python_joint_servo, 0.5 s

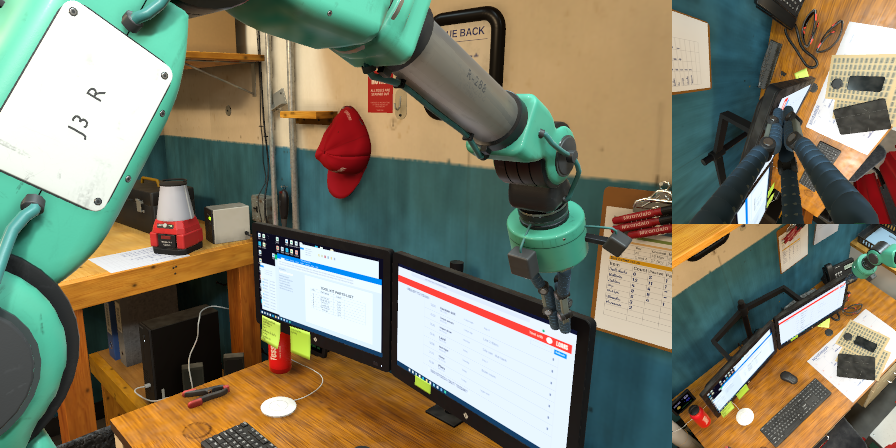R joints -1 4 20 92 1 39 -146, 804 18 1260, 42 1 -91, -49 -84 -24, 2. Torso joints 154. Camera 38 -344 1599, 63 74 -23, 76 -65 -1
arm.servo_j([-0.021, 0.064, 0.357, 1.602, 0.009, 0.681, -2.553])
arm.gripper.move(0.002)
torso.move(0.154)

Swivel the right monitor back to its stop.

arm.servo_j([-0.010, 0.087, 0.352, 1.577, 0.013, 0.686, -2.564])
arm.gripper.move(0.000)
